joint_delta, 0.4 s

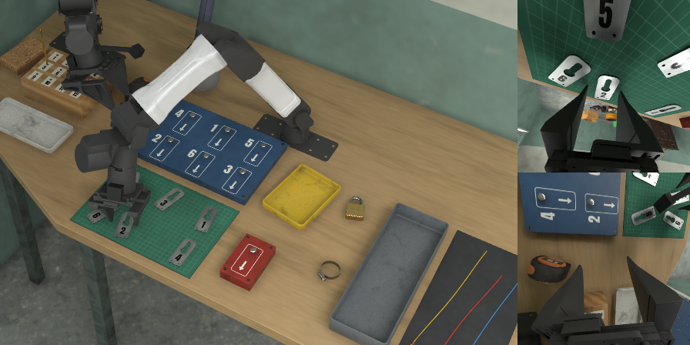R joints 39 -15 128 46 80 116, 254 -54 107, 16 36 -92, 94 21 25, 75. L joints 27 34 84 43 107 42, 479 109 18, 40 12 -91, -31 95 -1, 52. Camera 1377 869 1440, -60 -30 -74, -48 87 4

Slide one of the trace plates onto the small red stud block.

L500502501491499493496
